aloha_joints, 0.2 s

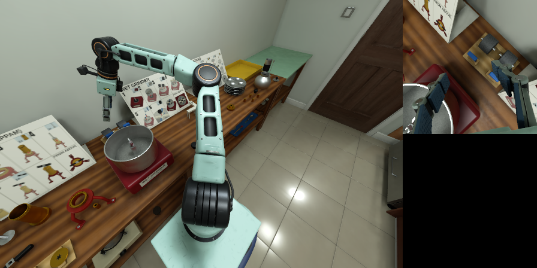R joints 53 69 99 84 119 -76 -28, 634 16 270, 26 36 -90, 87 -49 6, 84. Torso joints 339. Base. Camera -27 78 672, 45 -48 -75, -73 -68 0
[0.926, 1.211, 1.728, 1.458, 2.068, -1.323, -0.488, 0.61, 0.339, 0.000, 0.000, 0.000]

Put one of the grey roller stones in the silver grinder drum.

[0.781, 1.253, 1.683, 1.245, 2.029, -1.356, -0.714, 0.61, 0.338, 0.000, 0.000, 0.000]
